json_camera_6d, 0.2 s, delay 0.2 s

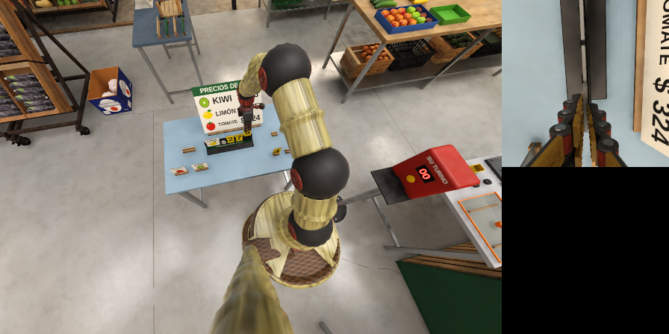R -21 -236 1004, 0 38 92, -22 -90 38, 4. Camera 1012, 0 -37 -93
{"arm": {"position": [-0.021, -0.236, 1.004], "rotation": [-0.977, 0.199, -0.082, -0.215, -0.902, 0.375], "gripper": 0.004}}

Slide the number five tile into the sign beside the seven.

{"arm": {"position": [-0.022, -0.232, 1.014], "rotation": [-0.977, 0.198, -0.084, -0.215, -0.902, 0.374], "gripper": 0.000}}
